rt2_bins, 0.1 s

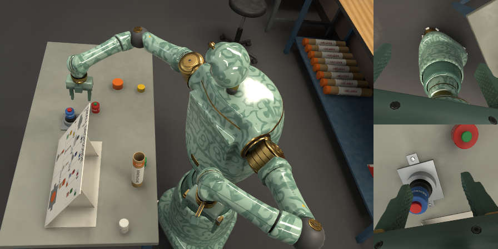R 448 -537 129, 0 -3 -100, -88 47 -2, 64. L 343 287 328, 0 0 -100, 36 -93 0, 110. Base. Camera 785 649 1409, -42 -50 -76, -85 50 15

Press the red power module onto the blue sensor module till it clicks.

0 113 124 119 130 126 128 106 128 128 128 128 128 128 0 128 128 128
